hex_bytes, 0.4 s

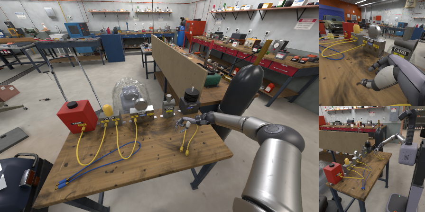R 120 529 414, -61 68 -40, -62 -11 77, 15, tips 13 20 105, 13 58 105, 6 37 62, -8 34 55. Base. Camera 614, 0 64 77, 100 0 0

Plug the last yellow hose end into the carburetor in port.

86B653810B1E85366BD16800800800800800800800800800800800800800800800
